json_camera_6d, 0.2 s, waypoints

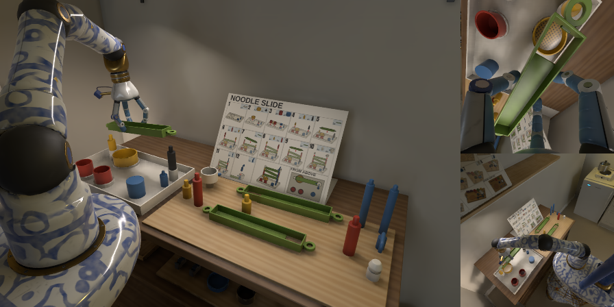R -344 -104 1056, 11 91 40, 51 -40 76, 57, tips 0 -40 147, 31 18 146, -30 18 146. Base. Camera 554, 0 -90 -44
{"arm": {"position": [-0.344, -0.104, 1.056], "rotation": [-0.855, -0.120, 0.504, 0.507, -0.401, 0.763], "gripper": 0.057, "thumb": [0.000, -0.040, 0.147], "index": [0.031, 0.018, 0.146], "middle": [-0.030, 0.018, 0.146]}, "base": [0.000, 0.000, 0.000]}

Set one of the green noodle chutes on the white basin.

{"arm": {"position": [-0.355, -0.089, 1.077], "rotation": [-0.856, -0.125, 0.501, 0.505, -0.406, 0.762], "gripper": 0.042, "thumb": [0.000, -0.028, 0.144], "index": [0.028, 0.010, 0.145], "middle": [-0.027, 0.010, 0.145]}, "base": [0.000, 0.000, 0.000]}
